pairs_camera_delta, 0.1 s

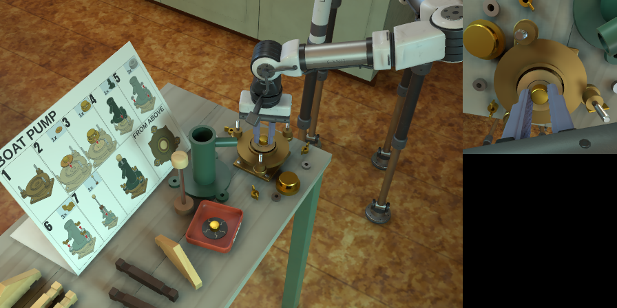R 75 -39 1324, 0 68 73, -99 -10 9, 20. Camera 1787, 0 -68 -74

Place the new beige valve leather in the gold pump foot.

position x=+0 y=+4 z=+4 grip=-20
